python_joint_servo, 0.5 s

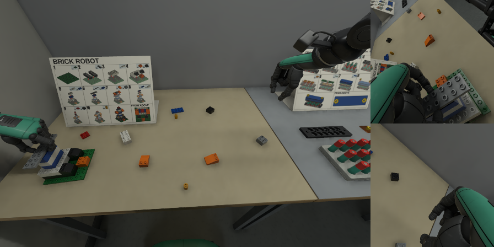R joints 99 79 -79 115 78 -72 32, 493 -308 244, 0 0 -100, 100 10 0, 15, tips 15 26 124, 15 68 126, 6 44 75, -10 40 66, -21 39 60. L joints 66 87 -68 85 127 -82 -91, 400 442 104, 0 -1 -100, -10 100 -1, 19, tips 18 -23 113, 16 -70 118, 6 -44 64, -10 -42 57, -22 -42 51. Torso joints 279. Base. Head -2 40. Camera 123 -4 486, 71 -3 -71, -4 -100 0
right.servo_j([1.733, 1.375, -1.383, 2.008, 1.360, -1.250, 0.567])
right.gripper.move(0.015)
right.move_thumb(0.015, 0.026, 0.124)
right.move_index(0.015, 0.068, 0.126)
right.move_middle(0.006, 0.044, 0.075)
right.move_ring(-0.010, 0.040, 0.066)
right.move_little(-0.021, 0.039, 0.060)
left.servo_j([1.153, 1.510, -1.182, 1.487, 2.213, -1.434, -1.587])
left.gripper.move(0.019)
left.move_thumb(0.018, -0.023, 0.113)
left.move_index(0.016, -0.070, 0.118)
left.move_middle(0.006, -0.044, 0.064)
left.move_ring(-0.010, -0.042, 0.057)
left.move_little(-0.022, -0.042, 0.051)
torso.move(0.279)
base.move(0.000, 0.000, 0.000)
head.move(-0.037, 0.694)

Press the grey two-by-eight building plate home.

right.move_thumb(0.015, 0.025, 0.124)
right.move_middle(0.006, 0.043, 0.075)
right.move_ring(-0.010, 0.041, 0.066)
left.servo_j([1.151, 1.509, -1.183, 1.486, 2.215, -1.431, -1.590])
left.gripper.move(0.071)
left.move_thumb(0.015, 0.012, 0.123)
left.move_index(0.015, -0.105, 0.123)
left.move_middle(0.006, -0.043, 0.073)
left.move_ring(-0.010, -0.040, 0.065)
left.move_little(-0.021, -0.039, 0.060)
